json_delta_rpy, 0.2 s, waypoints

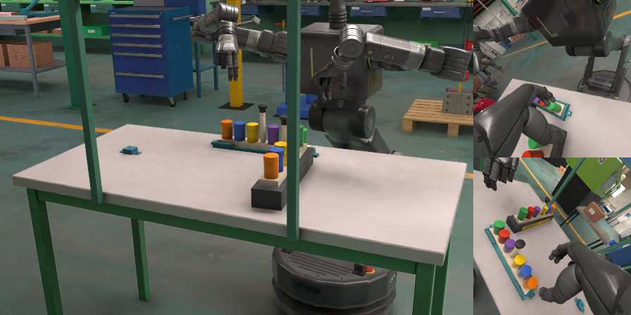R 398 -211 252, 0 0 -100, 80 60 0, 61, tips 15 9 124, 24 84 126, 6 85 125, -10 40 66, -21 39 60. L 375 158 202, 0 0 -100, 50 87 0, 60, tips 15 -9 125, 24 -84 125, 6 -84 125, -10 -40 66, -22 -39 59. Base. Camera 1934 921 632, -76 -56 -34, -58 81 -3

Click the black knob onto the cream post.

{"done": true}
